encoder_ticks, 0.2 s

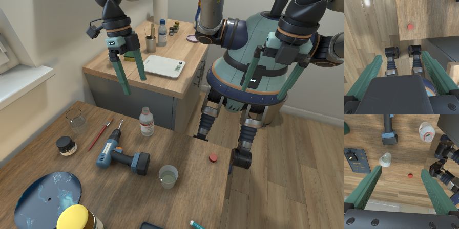R joints 140 -7 129 78 49 88 42, 471 -357 328, 11 25 -96, -99 3 -10, 80. L joints 130 5 -100 71 -51 98 -115, 411 -8 368, 0 0 -100, 0 -100 0, 80. Torso joints 282. Camera 840 -119 650, -65 -21 -73, -34 94 4
3646,1970,3516,2935,2600,3044,2525,80,3524,2110,913,2861,1469,3160,743,80,282

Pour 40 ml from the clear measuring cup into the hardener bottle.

3612,1969,3530,2948,2655,3023,2308,80,3523,2110,913,2862,1469,3160,744,80,283
